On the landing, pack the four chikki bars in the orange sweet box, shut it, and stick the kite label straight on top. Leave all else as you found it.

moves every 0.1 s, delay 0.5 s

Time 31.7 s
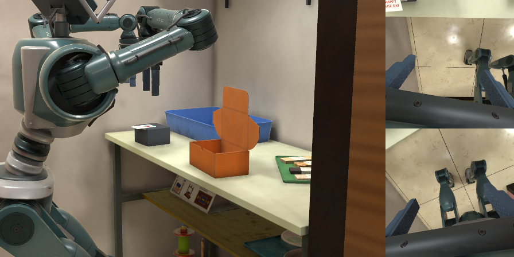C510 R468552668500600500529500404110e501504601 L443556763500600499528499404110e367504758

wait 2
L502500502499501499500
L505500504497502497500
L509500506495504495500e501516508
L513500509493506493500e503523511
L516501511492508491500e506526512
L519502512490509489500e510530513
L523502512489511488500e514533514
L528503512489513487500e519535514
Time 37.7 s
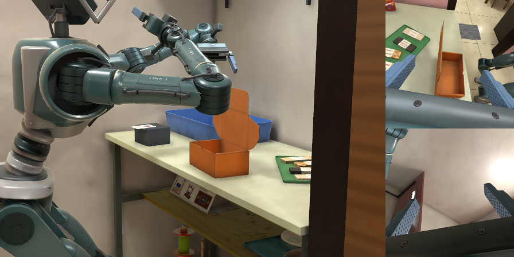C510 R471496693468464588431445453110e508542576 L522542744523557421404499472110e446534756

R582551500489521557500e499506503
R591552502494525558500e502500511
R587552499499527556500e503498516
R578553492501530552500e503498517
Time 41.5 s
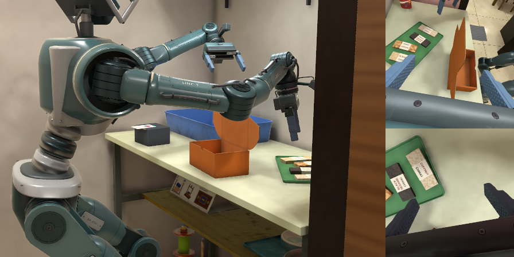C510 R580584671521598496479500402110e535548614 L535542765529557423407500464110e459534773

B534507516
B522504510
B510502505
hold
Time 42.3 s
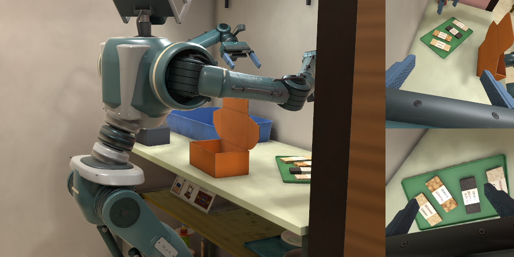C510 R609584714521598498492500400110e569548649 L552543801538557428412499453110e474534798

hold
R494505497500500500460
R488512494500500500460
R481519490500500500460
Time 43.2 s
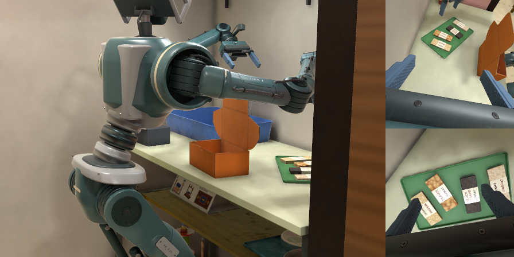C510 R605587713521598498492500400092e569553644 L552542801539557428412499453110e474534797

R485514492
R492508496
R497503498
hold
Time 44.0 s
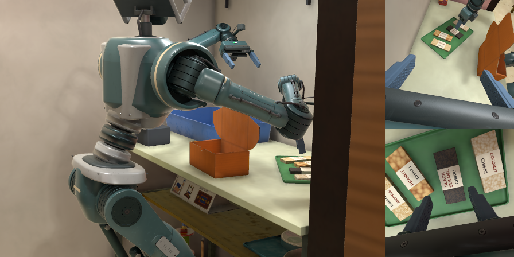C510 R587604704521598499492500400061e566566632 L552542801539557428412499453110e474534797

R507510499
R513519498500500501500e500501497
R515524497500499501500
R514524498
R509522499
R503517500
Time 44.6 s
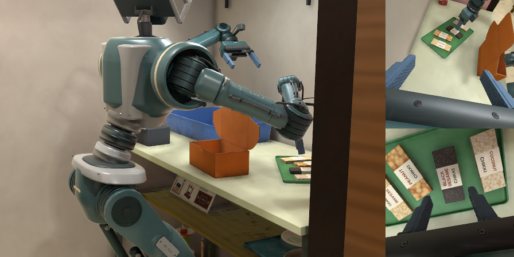C510 R587604704521598499492500400061e566566631 L552542801539557428412499453110e474534797

R500514500
R500512500
R500507500
hold
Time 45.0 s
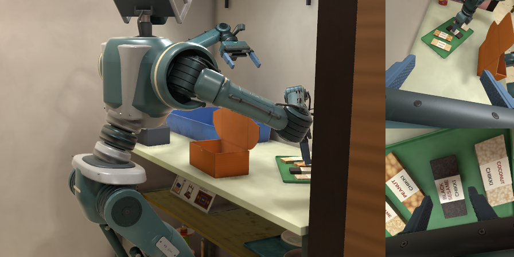C510 R593615702520598498493500400061e565568630 L552542801539557428412499453110e474534797

R500500500
R500500500500500500492
hold
R500500500500500500492
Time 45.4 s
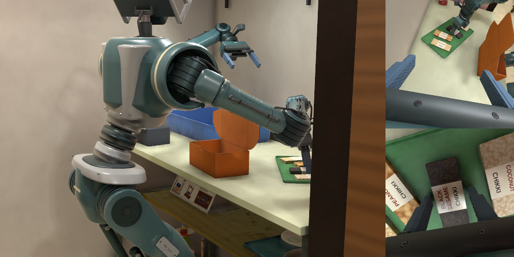C510 R593620702520598499493500400061e565570630 L552542801539557428412499453110e474534797

R500500500500500500492
R500500500500500500492
hold
R500500500500500500492
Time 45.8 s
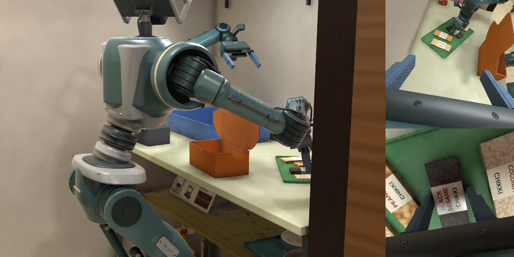C510 R593621702520598499493500400053e564570630 L552542801539557428412499453110e474534797

hold
R500500500500500500492
hold
hold
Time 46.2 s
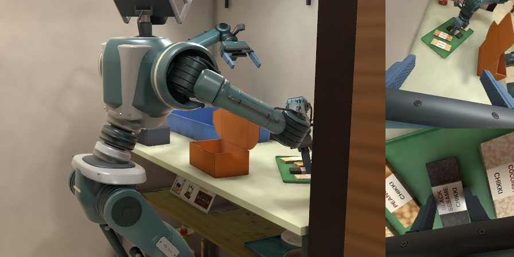C510 R593621702520598499493500400044e564570630 L552542801539557428412499453110e474534797

R500488500
R500476499
R497465498500497500500
R492460495500492500500
R488462491500487500500
R485467488500484500500e506485483
R482469487500482500500
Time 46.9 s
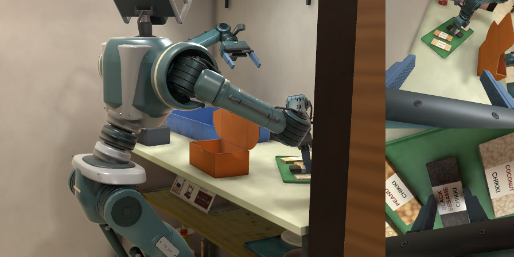C510 R593617702520598499493500400044e565570630 L552542801539557428412499453110e474534797

R481469487500481500500e506481481
R481470486499481500500e506477481
R482470486499481500500e505475483
R481471487500481501500e504474482
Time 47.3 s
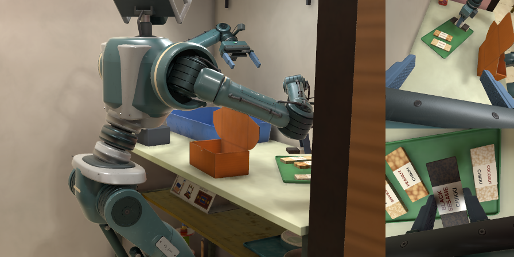C510 R588600699520598503511500401044e568563625 L552542801539557428412499453110e474534797

R478473488500482501500e503477484
R475476489500482500500e501479487
R473478490500481500500e500482489
R470481492500481500500e500486493
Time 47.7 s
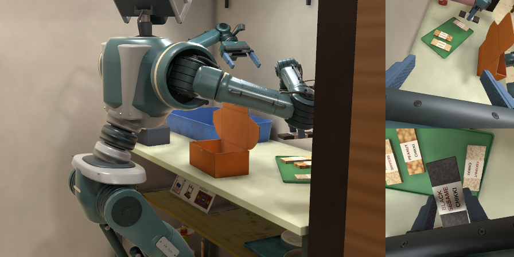C510 R580586693519598508539500408044e570553617 L552542801539557428412499453110e474534797

R467484493500482500500e500489496
R465486493500482500500e500484496
R465486492500481501500e500484495
R464487493500481501500e500488501
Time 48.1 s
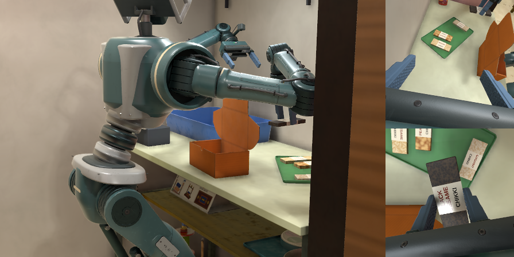C510 R569575688516598513564500423044e571544610 L552542801539557428412499453110e474534797

R464488494500481500500
R466492496500481500500
R470497498500482500500
R473505503500482501500
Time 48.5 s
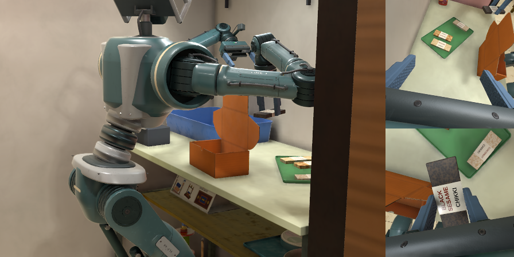C510 R554569685512598517583500444044e571538608 L551542801539557428412499453110e474534797

R476513507500481501500
R480521511500481500500
R484527514500482500500
R485530516500482500500
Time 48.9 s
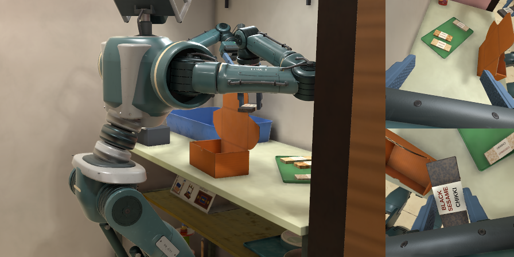C510 R540565683506598520595500469044e571536610 L552542801539557428412499453110e474534797

R485531517500481500500
R486531517500481500500
R486530516500482500500
R487526513501485500500
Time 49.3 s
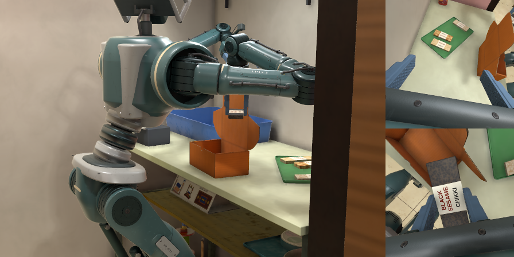C510 R530574687500598521600501498044e572542618 L552542801539557428412499453110e474534797

R490521510501488500500
R494513507500492500500
R497507504500496500500
hold
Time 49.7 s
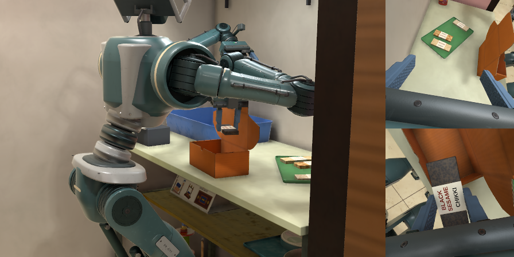C510 R525586694494598520597501523044e572548624 L552542801539557428412499453110e474534797

hold
hold
hold
R498502510500499499500
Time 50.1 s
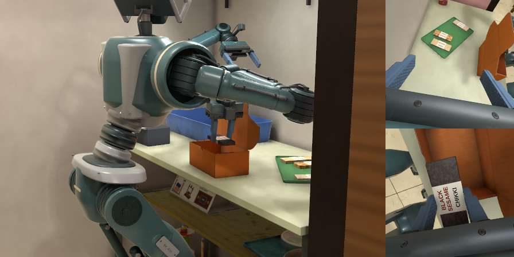C510 R521594698491598519592501538044e570554629 L552542801539557428412499453110e474534797

R497504522
R495506531
R494509533
R496517525
R499525515
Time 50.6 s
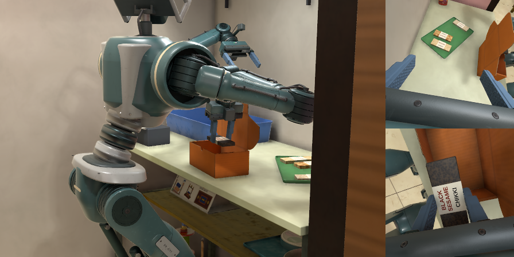C510 R521594698491598519592501539044e570555631 L552542801539557428412499453110e474534797

R500529509
R500530506
R500527503
R500523502
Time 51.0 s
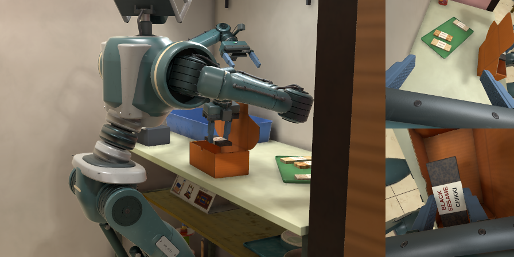C510 R519597710492598519592500540044e568556641 L552542801539557428412499453110e474534797

R501518502
R500514501
R500511501e500502501
R500510500500500499513
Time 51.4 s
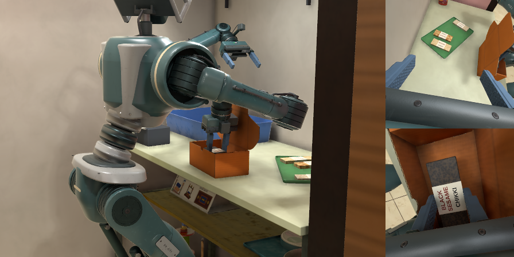C510 R518611715492598519592500540044e565564643 L552542801539557428412499453110e474534797

R501506500
hold
hold
hold
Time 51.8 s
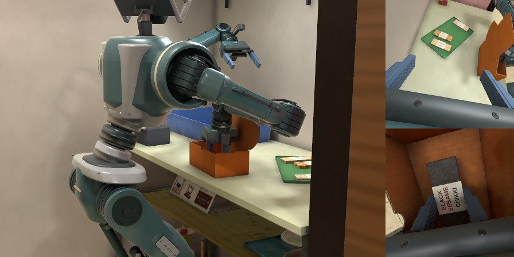C510 R518619716492598519592500540044e564567643 L552542801539557428412499453110e474534797

hold
R499489498
R499476496
R499463495
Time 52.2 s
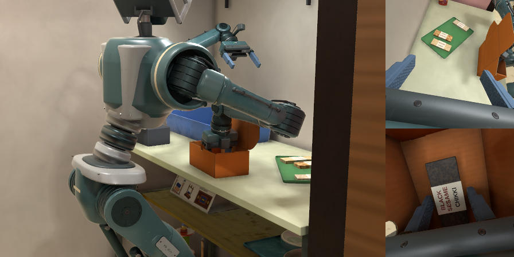C510 R519621716493598519592499540057e564567643 L552542801539557428412499453110e474534797

R499455492
R499454484
R499457475500500501503
R500459472500503501500
R501460475499507500500
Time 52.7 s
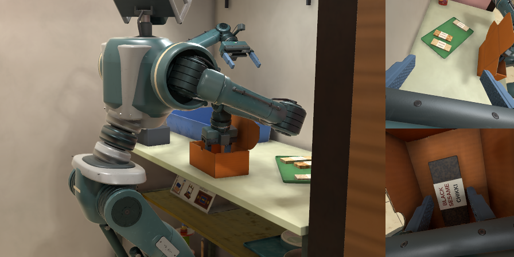C510 R518614715493598519592499540057e566563643 L552542801539557428412499453110e474534797

R502456486499512500500
R502450498500517500500
R502447504500518500500e502459514
R503447506500518501500e500447509 Le500501500
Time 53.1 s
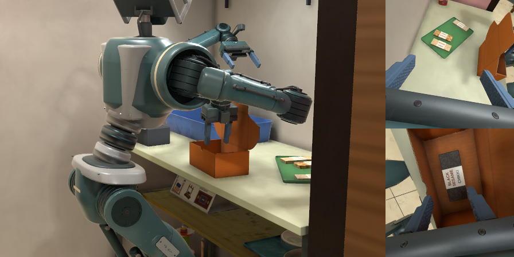C510 R518594707492598520592500539060e570554638 L552542801539557428412499453110e474534797

R506450507500519501500e498451505
R511456509500519500500e495455502
R521467514499518500500e495463497
R532477520500518500500e496477497
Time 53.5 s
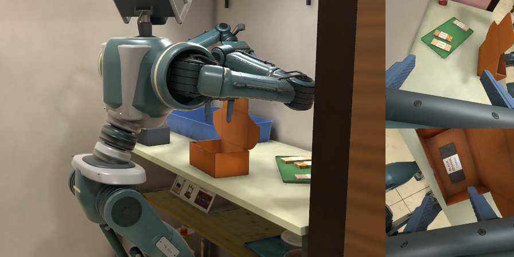C510 R519573702497598521598499520060e571540641 L552542801539557428412499453110e474534797

R541487524500518500500e498491500
R545493526500518500500
R545499526501519500500
R543506525501519500500
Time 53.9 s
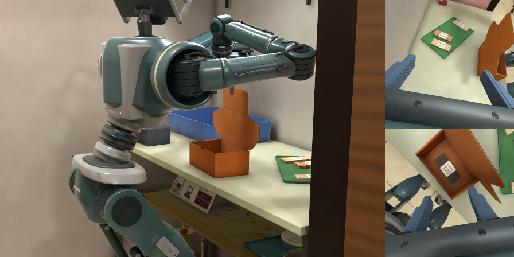C510 R523553706503598521600499491060e570520641 L552542801539557428412499453110e474535797

R539518522500518499500
R534530519500518499500
R530539516501519499500
R528544515501519500500
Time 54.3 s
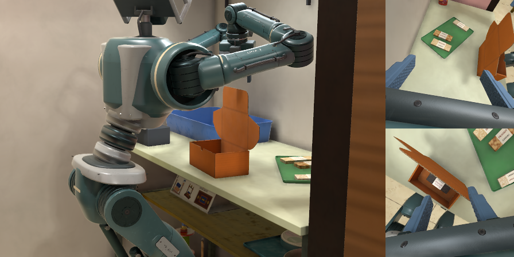C510 R541547716507598519593500464060e569517643 L552542801539557428412499453110e474535797

R527546515501518500500e500519509
R526546514500518499500e499519509
R526545514500518499500e497523514
R526546514501518500500e496527515 Le500501501
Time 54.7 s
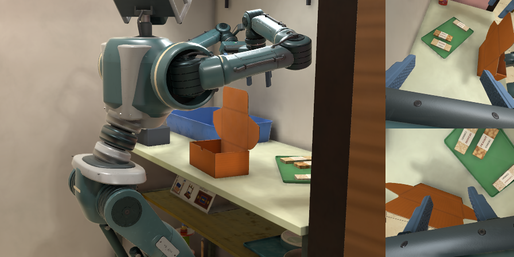C510 R557556725513598516579500439060e569523646 L552542801539557428412499453110e474535797

R526546514501518500500
R525543513500517500500
R521536511500515500500
R516528508501511499500
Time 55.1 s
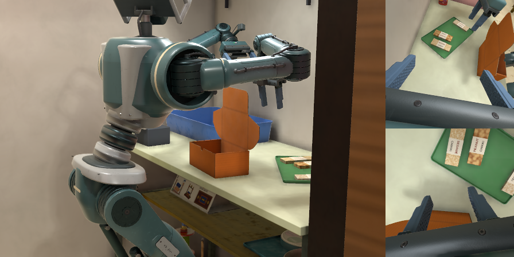C510 R568574730517598512562500421060e569529650 L552542801539557428412499453110e474535797

R510518506501507499500
R505509503
R501503501500501500500
hold
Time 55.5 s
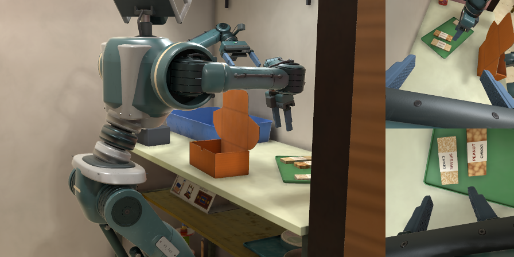C510 R580595737519598507535499406060e565542659 L552542801539557428412500453110e474535797

hold
hold
R505507501
R510515503
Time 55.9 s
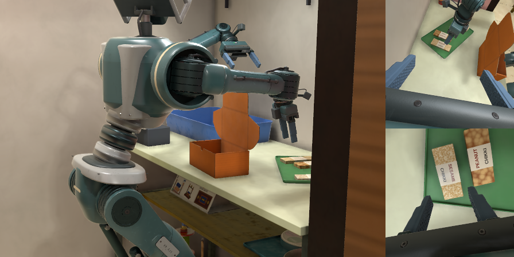C510 R584602739520598506527500404060e564544661 L552542801539557428412499453110e474535797

R515522504
R516525504
R513523503
R508517502
R504514501
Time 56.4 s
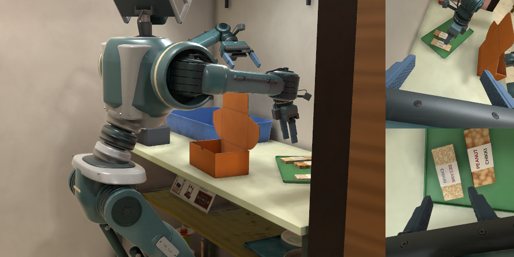C510 R586604739520598505526500403060e563546662 L552542801539557428412500453110e474535797

R501513501
R500512500
R500510500
R501506500
